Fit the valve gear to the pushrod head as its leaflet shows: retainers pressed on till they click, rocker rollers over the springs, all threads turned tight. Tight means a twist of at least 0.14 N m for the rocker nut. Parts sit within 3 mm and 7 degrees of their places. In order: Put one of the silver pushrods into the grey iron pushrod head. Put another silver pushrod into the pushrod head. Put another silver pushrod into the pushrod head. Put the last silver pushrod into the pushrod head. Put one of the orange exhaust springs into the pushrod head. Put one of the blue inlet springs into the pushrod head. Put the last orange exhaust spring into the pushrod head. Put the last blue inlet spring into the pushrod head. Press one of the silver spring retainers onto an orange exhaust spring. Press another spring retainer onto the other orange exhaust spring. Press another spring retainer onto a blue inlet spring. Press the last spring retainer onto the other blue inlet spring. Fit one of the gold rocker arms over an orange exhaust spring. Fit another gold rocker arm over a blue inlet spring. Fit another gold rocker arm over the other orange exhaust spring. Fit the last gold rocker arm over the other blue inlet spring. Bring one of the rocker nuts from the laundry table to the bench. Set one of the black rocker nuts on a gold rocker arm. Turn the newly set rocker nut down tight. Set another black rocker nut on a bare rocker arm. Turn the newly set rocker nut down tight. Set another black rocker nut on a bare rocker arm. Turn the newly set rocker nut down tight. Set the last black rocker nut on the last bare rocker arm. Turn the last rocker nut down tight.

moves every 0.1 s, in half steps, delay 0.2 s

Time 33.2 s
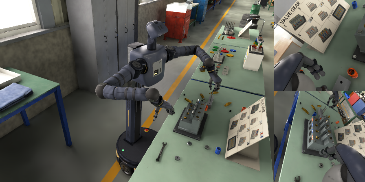C532 R540681480501600500579499561096t515488623i521606624m504606625r487607622l472604602e453649493 L658700592500600500447500585018t515470624i524436626m507436625r490460566l478461559e638652694

hold
hold
hold
L500512500500498500500
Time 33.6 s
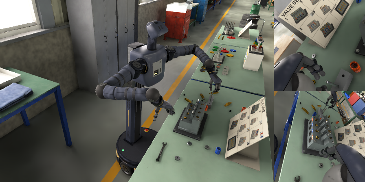C532 R540682480500600500579499561096t515488623i521606624m504606625r487607622l472604602e453649493 L660704595500600499446500584018t515470624i524436626m507436625r490460566l478461559e637653696

L500526498502498500500
L500530498
L500528500
L498526500
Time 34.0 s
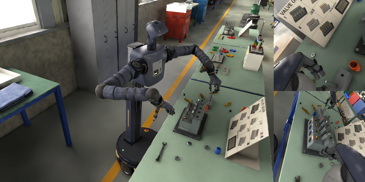C532 R540682480501600500579499561096t515488623i521606624m504606625r487607622l472604602e453649493 L659707595500600500445500584018t515470624i524436626m507436625r490460566l478461559e637654695

L498522500
L500512500
hold
hold
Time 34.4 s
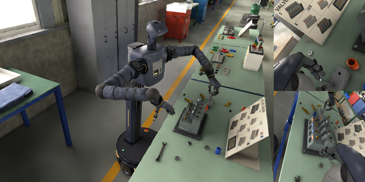C532 R540682480501600500579499561096t515488623i521606624m504606625r487607622l472604602e453649493 L659713595500600500445500584018t515470624i524436626m507436625r490460566l478461559e637655695

hold
Lt500495500i500506500m500505500
hold
Lt500495500i500507500m500505500
Lt500495500i500507499m500505500
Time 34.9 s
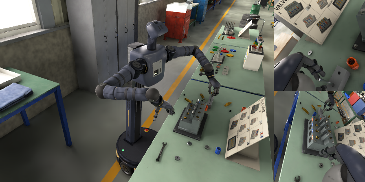C532 R540682480500600500579499561096t515488623i521606624m504606625r487607622l472604602e453649493 L659713595500600500445500584014t515468624i524439626m507439625r490460566l478461559e637655695

Lt500495500i500507499m500505500
Lt500495500i500506500m500505500
Lt500495500m500506500
Lt500498499i499501499m500501499
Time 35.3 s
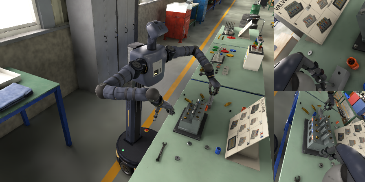C532 R540682480500600500579499561096t515488623i521606624m504606625r487607622l472604602e453649493 L659713595500600500445500584001t515462625i524447625m507445626r490460566l478461559e637655695

Li499500499r500500498l501500499
Li499500499
L500498500t501497499i500497500l501500498
L500496500
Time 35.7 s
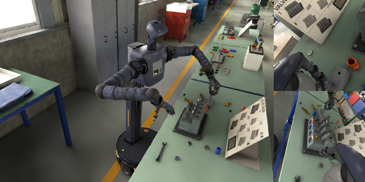C532 R540682480500600500579499561096t515488623i521606624m504606625r487607622l472604602e453649493 L659713595500600500445500584000t514462625i523450626m507445625r490460565l479461559e637655695

L500490500
L500484500e500490504
L500472502e500486502
L498458500
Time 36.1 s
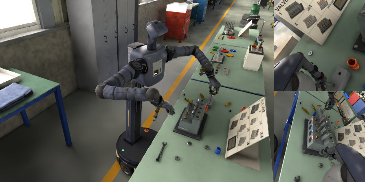C532 R540682480500600500579499561096t515488623i521606624m504606625r487607622l472604602e453649493 L660712595500600500445500584000t515462624i523450626m507445625r490460564l479461557e637655695

L497442496
L493424489500502500500
L483422474500506500500
L468434452500512500500
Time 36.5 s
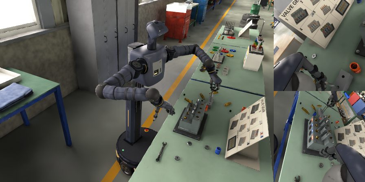C532 R540682480500600500579499561096t515488623i521606624m504606625r487607622l472604602e453649493 L659701594500600500445500584000t515462624i523450626m507445625r490460564l479461557e637652695

L455448436500518500500
L450458428500520500500e534490434
L449464425500518500500
L449466425500518500500
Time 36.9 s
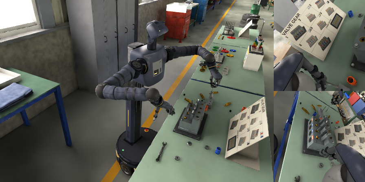C532 R540682480500600500579499561096t515488623i521606624m504606625r487607622l472604602e453649493 L651687583500600500454500589000t515462624i523450626m507445625r490460564l479461557e642651687

L451466426500520500500
L451466426500520502500
L449466425500518502500
L449466425498518500500
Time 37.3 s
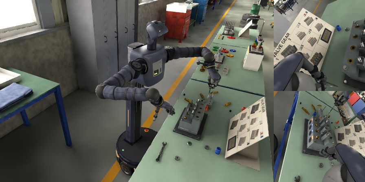C532 R540682480500600500579499561096t515488623i521606624m504606625r487607622l472604602e453649493 L640679566500600500468500595000t515462624i523450626m507445625r490460564l479461557e649648669

Re502500500 L448466427498520500500e504478416
L448466427498520500500e498476415
L448474427498518500500e494484417
L452492432500518500500e489492420
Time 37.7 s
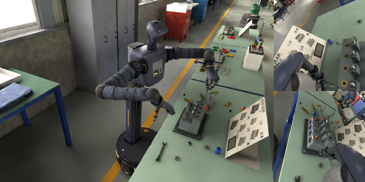C532 R540682480500600500579499562096t515488623i521606624m504606625r487607622l472604602e453649493 L628672550500600500482500598000t515462624i523450626m507445625r490460564l479461557e651645649

L464512447500514500500t500498499i501497500r500499499
L481532474498506500500
L495534493498502500500
L500520502
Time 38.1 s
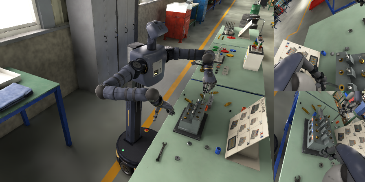C532 R540682479500600500579499561096t515488623i521606624m504606625r487607622l472604602e453650493 L619672536500600500494500600000t515462624i523450626m507445625r490459563l479461557e649643633

L502512502
L500508500
L498506500
L500506500
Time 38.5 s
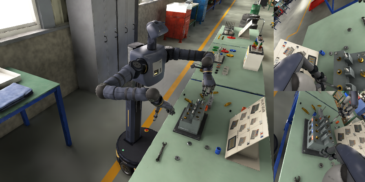C532 R540681480500600500579499561096t515488623i521606624m504606625r487607622l472604602e453650493 L619677536500600500494500600000t514462624i523450625m507445625r490459563l479461557e649646633

L502506502
L500504502
L500502500
hold
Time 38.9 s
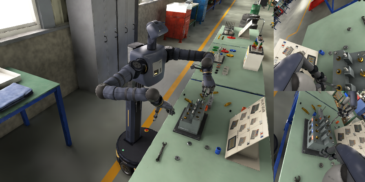C532 R540682480500600500579499561096t515488623i521606624m504606625r487607622l472604602e453650493 L619678536500600500494500600000t514462624i523450625m507445625r490459563l479461557e649647633

L500500500
hold
hold
hold
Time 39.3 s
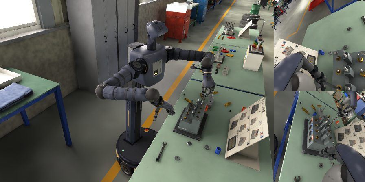C532 R540682480500600500579499561096t515488623i521606624m504606625r487607622l472604602e453650493 L619678536500600500494500600000t514462624i523450625m507445625r490459563l479461557e649647633

L500502500
L500504500
L500506498
L500506498
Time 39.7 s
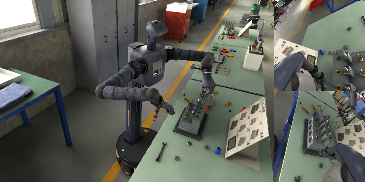C532 R540682480500600500579499561096t515488623i521606624m504606625r487607622l472604602e453650493 L619679536500600500494500600000t514462624i523450625m507445625r490459563l479461557e649647633

L500506498
L500506500
L500508500
L500508500
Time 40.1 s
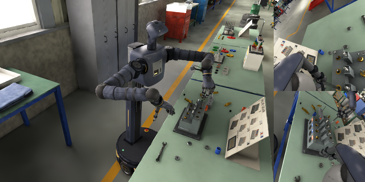C532 R540682480500600500579499561096t515488623i521606624m504606625r487607622l472604602e453650493 L619680536500600500494500600000t514462624i523450625m507445625r490459563l479461557e649648633

L500510500
L500512502
L500514502
L500512500
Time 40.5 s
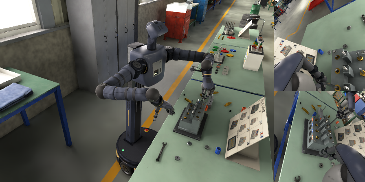C532 R540682480500600500579499561096t515488623i521606624m504606625r487607622l472604602e453650493 L619682536500600500494500600000t514462624i523450625m507445625r490459563l479461557e649649633

L500508500
hold
hold
hold
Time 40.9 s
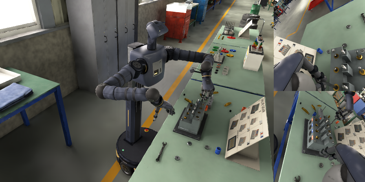C532 R540682480500600500579499561096t515488623i521606624m504606625r487607622l472604602e453650493 L619685536500600500494500600000t514462624i523450625m507445625r490459563l479461557e649651633

L500512502
L502528504
L502540504
L502548502e499518506
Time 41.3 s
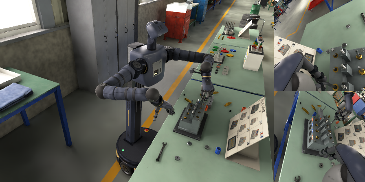C532 R540682480501600500579499561096t515488623i521606624m504606625r487607622l472604602e453650493 L619687536500600500494500600000t514462624i523450625m507445625r490459563l479461557e649651633

L500554500
L500556500
L500546500
L500536502
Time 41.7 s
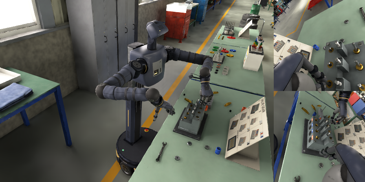C532 R540682480501600500579499561096t515488623i521606624m504606625r487607622l472604602e453649493 L619698536500600500494500600000t514462624i523450625m507445625r490459563l479461557e649656635

L500520502
hold
hold
Li500498500
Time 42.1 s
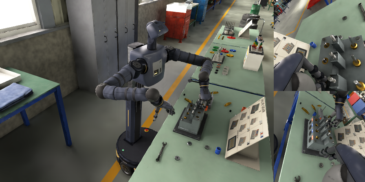C532 R540682480500600500579499561096t515488623i521606624m504606625r487607622l472604602e453649493 L619704536500600500494500600000t514462624i523450625m507445625r490459563l479461557e648660635

Lt500499500i500499500
Lt500501500m500499500
Lt500502500i500497501m500497500
Lt500504500i501492502m500496500
Lt500505500i501491502m500495500
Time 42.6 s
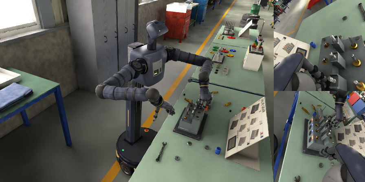C532 R540682480500600500579499561096t515488623i521606624m504606625r487607622l472604602e453649493 L619704536500600500494500600000t514463624i523451625m507445625r490459563l479461557e648660635

Lt500506500i501485500m500493500r500500501l500500501
Lt501504500i501484498m500496500r500500502l500500502
Li500487497
Li500494498r500500502
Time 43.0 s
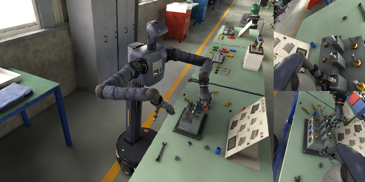C532 R540682480500600500579499561096t515488623i521606624m504606625r487607622l472604602e453649493 L619704536500600500494500600010t514468624i523445627m507439625r490459563l479461557e648660635

Li500502500r500501501l500500501
Li500504501
hold
L500498500
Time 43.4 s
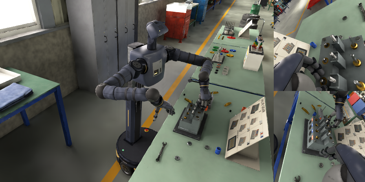C532 R540682480500600500579499561096t515488623i521606624m504606625r487607622l472604602e453649493 L619704536500600500494500600019t515470624i523433624m507437625r490459566l479461559e648660635

L500496500
L500478500
L502460502
L512452520500496500500
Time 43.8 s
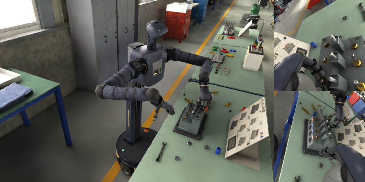C532 R540682480500600500579499561096t515488623i521606624m504606625r487607622l472604602e453649493 L619704536500600500494500600018t515470624i523436625m507437625r490460566l479461560e648660635

L525458541500492500500
L544478568500486500500e509484574
L560500590500480500500e506490601
L565508598500478500500
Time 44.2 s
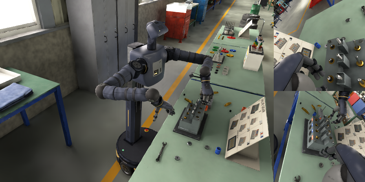C532 R540682479501600500579499561096t515488623i521606624m504606625r487607622l472604602e453649493 L622694540500600499491501600018t515470624i523437625m507437625r490460566l479461560e650656640

L563510598502478502500
L563510596502478502500
L563510596502480500500
L563510596502480500500
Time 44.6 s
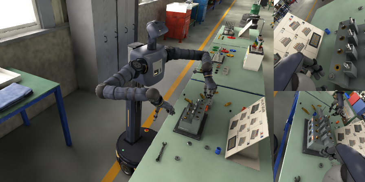C532 R540682480500600500579499561096t515488623i521606624m504606625r487607622l472604602e453649493 L636695561500600499475501597018t515470624i523437625m507437625r490460566l479461560e649655663

L565510596500478500500
L565510598500478500500
L561508594500480500500
L554510583502482500500
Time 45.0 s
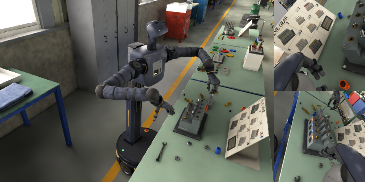C532 R540682480501600500579499561096t515488623i521606624m504606625r487607622l472604602e453649493 L650698583500600499460500591018t515470624i523437625m507437625r490460566l479461560e642654686

L546512570502484500500
L529522544500490498500
L514530520500496498500
L503522506
